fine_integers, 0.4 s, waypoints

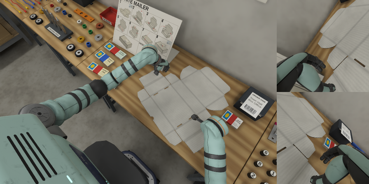R 531 -191 900, -14 4 -99, 96 -26 -14, 44, tips 13 11 104, 18 68 105, 4 68 105. L 632 187 899, -13 4 -99, -95 26 14, 44, tips 13 -11 104, 18 -68 105, 4 -67 105. Base. Camera 197 -133 1678, 29 37 -88, 69 -72 -8
53146,-19084,89986,-24020,-18397,1348,4378,1259,1135,10425,1770,6758,10515,351,6789,10480,63203,18681,89948,18514,-24300,-1710,4354,1261,-1137,10426,1770,-6753,10517,359,-6747,10480,0,0,0

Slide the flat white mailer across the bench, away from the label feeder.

53150,-19088,87148,-24114,-18354,1226,4362,1278,1140,10434,1766,6780,10517,347,6800,10432,63148,18680,87095,18622,-24125,-1630,4337,1280,-1142,10435,1766,-6775,10518,354,-6758,10432,-4,-14,1
